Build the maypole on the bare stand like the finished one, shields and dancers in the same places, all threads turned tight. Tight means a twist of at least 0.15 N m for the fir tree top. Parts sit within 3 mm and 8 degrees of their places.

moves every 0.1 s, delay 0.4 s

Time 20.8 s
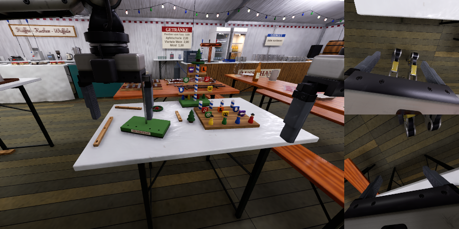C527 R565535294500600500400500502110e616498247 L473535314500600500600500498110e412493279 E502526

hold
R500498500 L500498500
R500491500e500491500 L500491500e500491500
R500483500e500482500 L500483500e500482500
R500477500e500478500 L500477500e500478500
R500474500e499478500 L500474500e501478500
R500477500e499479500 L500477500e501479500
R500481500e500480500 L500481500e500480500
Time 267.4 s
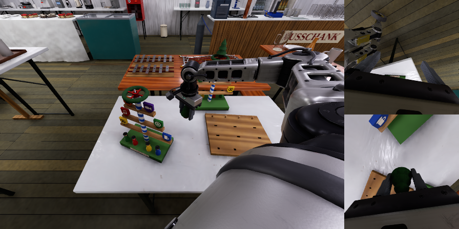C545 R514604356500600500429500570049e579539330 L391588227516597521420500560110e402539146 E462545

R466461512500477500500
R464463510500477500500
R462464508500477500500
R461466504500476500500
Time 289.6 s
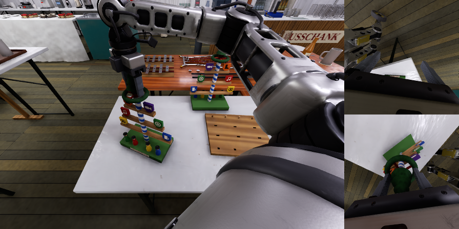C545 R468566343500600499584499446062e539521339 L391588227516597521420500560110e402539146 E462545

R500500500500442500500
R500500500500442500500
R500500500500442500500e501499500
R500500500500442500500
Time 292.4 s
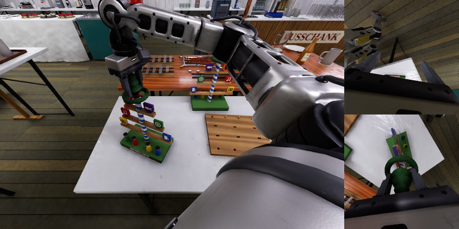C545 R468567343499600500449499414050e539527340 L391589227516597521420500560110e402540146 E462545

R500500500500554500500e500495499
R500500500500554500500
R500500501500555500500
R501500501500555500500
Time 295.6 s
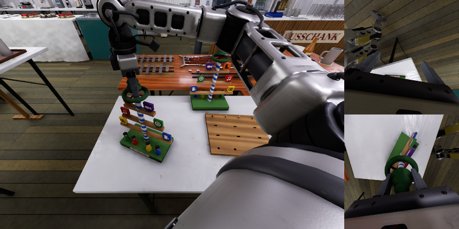C545 R468566343500600499534499406050e540520339 L391588227516597521420500560110e402540146 E462545

hold
R500500500500496500500
R500500500500485500500
R500500500500472500500
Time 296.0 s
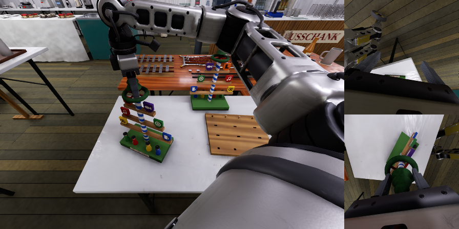C545 R468566343500600499535499406062e540520339 L391588227516597521420500560110e402540146 E462545

R500500500500458500500
R500500500500448500500
R500500500500445500500
R500500500500444500500
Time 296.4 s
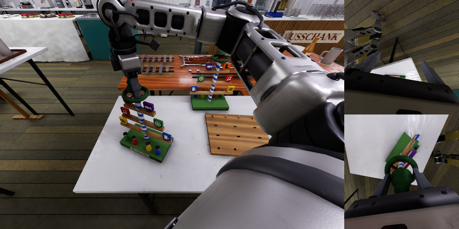C545 R468566343500600499555499417062e539521339 L391588227516597521420500560110e402540146 E462545

R500500500500444500500
R500500500500444500500e500499500
R500500500500444500500
R500500500500444500500
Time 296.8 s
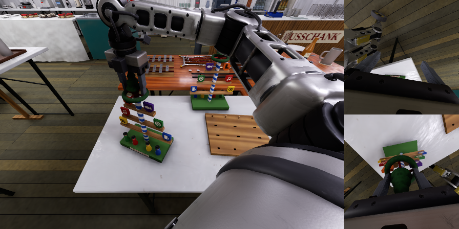C545 R468566343500600499599500483062e539522339 L391588227516597521420500560110e402540146 E462545

R500500500500445499500
R500500500500445500500
R500500500500444500500
R500500500500444500500
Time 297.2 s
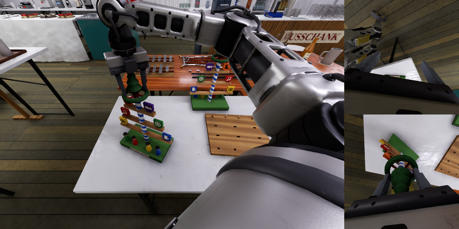C545 R468566343501600500577500564062e539523339 L391588227516597521420500560110e402540146 E462545

R500500500500444500500
R500500500500444500500
R500500500500444499500e499500500
R500500500500445499500
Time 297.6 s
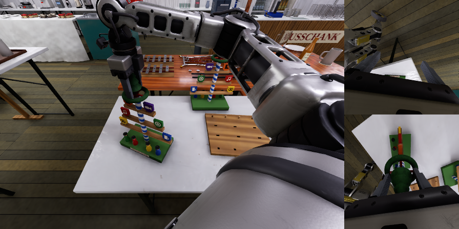C545 R468566343500600501503499600062e539524339 L391588227516597521420500560110e402540146 E462545

R500500500500445500500
R500501500500444500500
R500500500500444500500
R500500500500444500500
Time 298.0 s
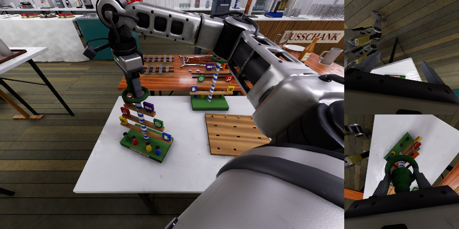C545 R468566343500600501427500568062e539525339 L391588227516597521420500560110e402540146 E462545

R500500500500444499500e499499500
R500500500500444499500
R499500500500445500500
R500500500500449500500
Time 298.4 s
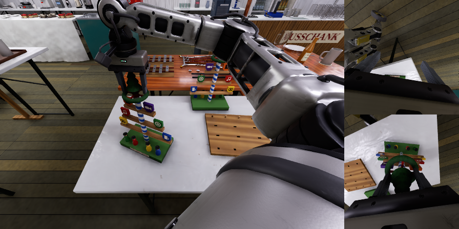C545 R468566343499600501401499489062e539526340 L391588227516597521420500560110e402540146 E462545

R500500500500460500500
R500500500500472500500
R500500500500481499500
R500500500500488499460
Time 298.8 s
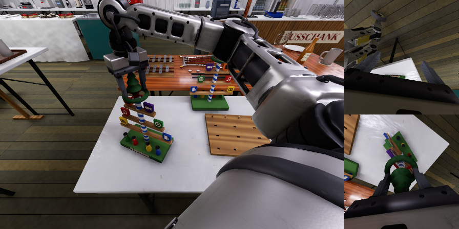C545 R468567343499600500440500420062e539527340 L391589227516597521420500560110e402540146 E462545

R500500500500495500460
R500500500500499500460
R500500500500500500490
R500500500500505500490
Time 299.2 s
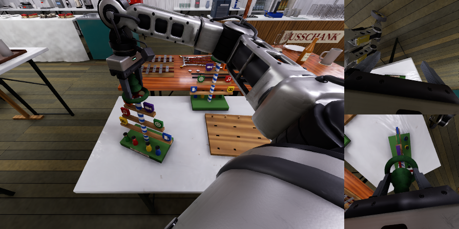C545 R468567343500600500469500405056e539527340 L391589227516597521420500560110e402540146 E462545

R500500500500515500490
R500500500500528500500
R500500500500543501500
R500500500500553501500e501497500
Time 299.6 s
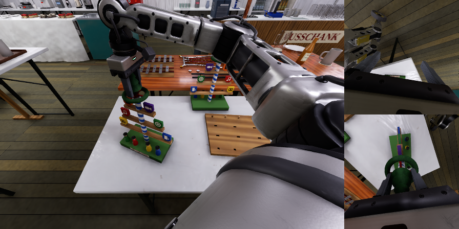C545 R468567343500600500467500405049e539527340 L391589227516597521420500560110e402540146 E462545

R500500500500557500500
R500500500500557500500
R500500500500557501500
R500500500500557501500
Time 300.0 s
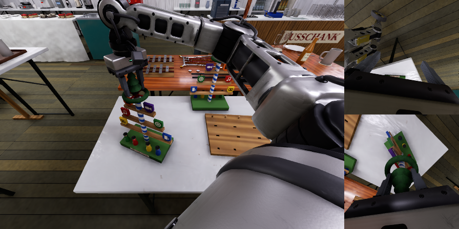C545 R468567343499600500419500441049e539526339 L391589227516597521420500560110e402540146 E462545

R501500500500557501500e500496500
R501500500501557501500
R501500500501557501500
R501500500501557501500
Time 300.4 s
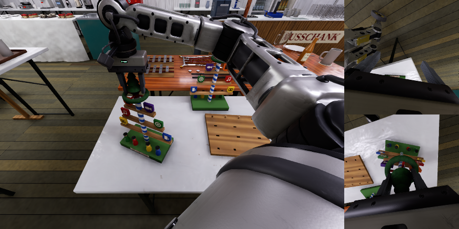C545 R468567343500600500403500524049e539526339 L391589227516597521420500560110e402540146 E462545

R501500500501557501500
R501500500501557500500e502495499
R501500500501557500500
R501500500501557500500
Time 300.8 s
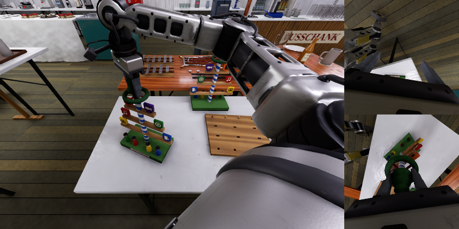C545 R468567343501600500456500590049e539525339 L391589227516597521420500560110e402540146 E462545

R501500500501557500500
R501500500501557500500
R501500500501557500500
R501500500501557499500
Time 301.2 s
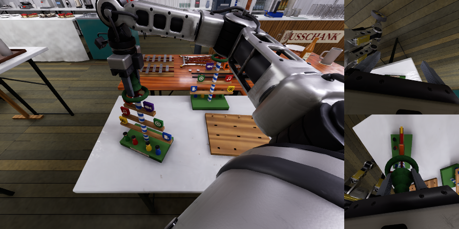C545 R468566343501600499540500592049e539523339 L391588227516597521420500560110e402540146 E462545

R501500499500557499500
R501500499500557499500
R501500499500557499500e500496500
R501500499500554499500
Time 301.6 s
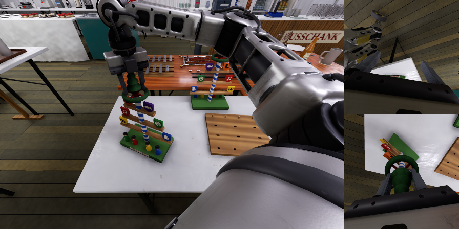C545 R468566343500600499596500528049e539522339 L391588227516597521420500560110e402540146 E462545

R500500499500546500500
R500500499500537500500
R500500499500527500500
R500500499500518500500
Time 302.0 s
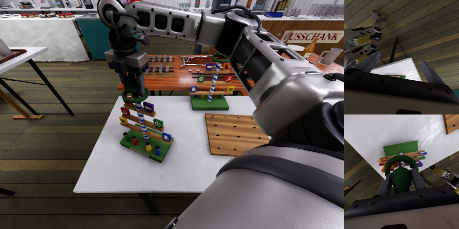C545 R468567343500600499585500447049e540522339 L391589227515597521420500560110e402540146 E462545

R500500499500510500500
R500500500500499500500
hold
hold
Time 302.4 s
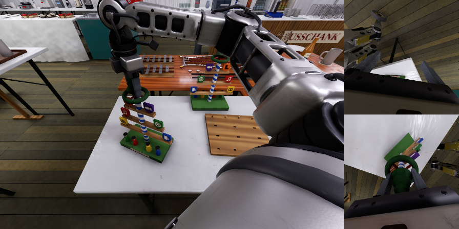C545 R468567343500600500556500417049e540522339 L391589227516597521420500560110e402540146 E462545

hold
hold
R500500500500499500531
hold
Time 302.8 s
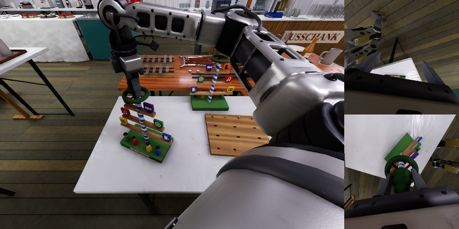C545 R468567343500600500556500417049e539522339 L391589227516597521420500560110e402540146 E462545

hold
R500500500500499500500
hold
R496499497
R491498493
R482495488500499500500
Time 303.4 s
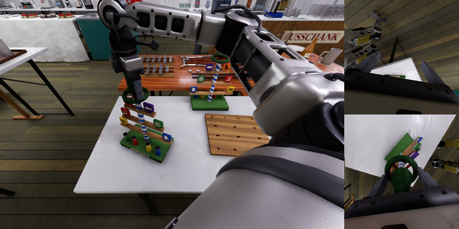C545 R468567343500600500556500417080e539522339 L391589227516597521420500560110e402540146 E462545

R473494482500498500500
R468494476500492500500
R467494473500486500500
R471495474500480500500
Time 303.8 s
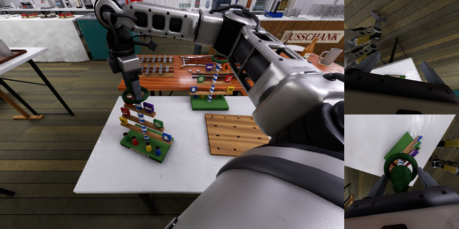C545 R465566341500600499557500418080e535521339 L391589227515597521420500560110e402540146 E462545

R475496475500475500500
R479498477500474501500
R482499479500474501500
R483499480500473500500
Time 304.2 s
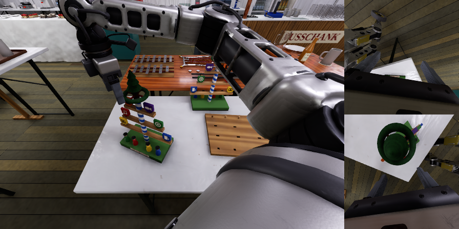C545 R452564330500600499569499428080e521519335 L391589227515597521420500560110e402540146 E462545

R484499481500473500500
R485499482500475500500
R486499483500477500500
R489499486500482500500
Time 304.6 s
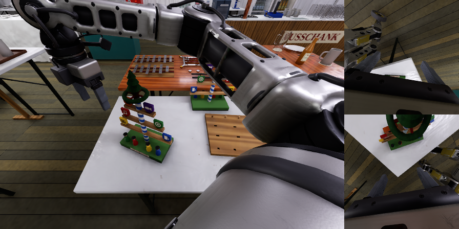C545 R442563320500600499592500461080e511519331 L391589227515597521420500560110e402540146 E462545

R492499491500488500500
R495499495500492500500
R497500497500496501500
R499500498
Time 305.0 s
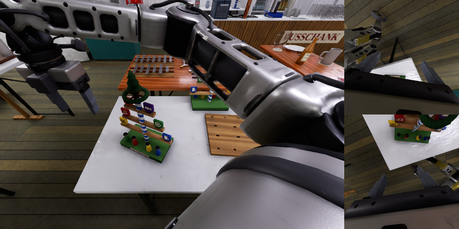C545 R436562312501600500600499497080e505519328 L391589227516597521420500560110e402540146 E462545

R500500500500500500500
R500500500
hold
hold
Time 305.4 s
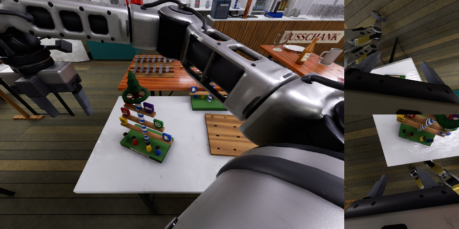C545 R434562310500600500600500508080e503519327 L391589227516597521420500560110e402540146 E462545

hold
hold
hold
hold
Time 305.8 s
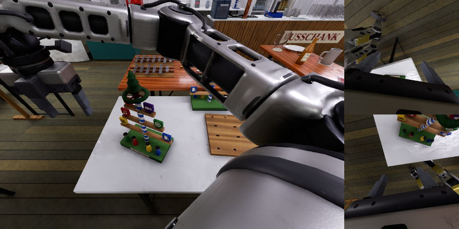C545 R434562310500600500600500508080e503519327 L391589227516597521420500560110e402540146 E462545

hold
hold
hold
hold
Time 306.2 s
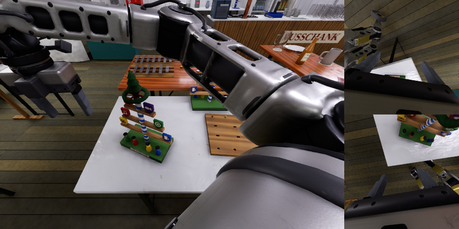C545 R434562310500600500600500508080e503519327 L391589227516597521420500560110e402540146 E462545

hold
hold
hold
hold
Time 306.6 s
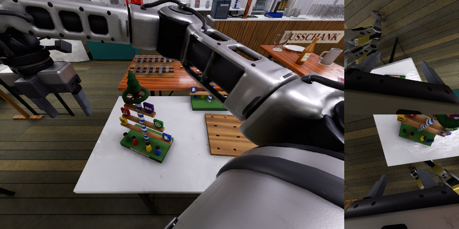C545 R434562310500600500600500508080e503519327 L391589227516597521420500560110e402540146 E462545

done
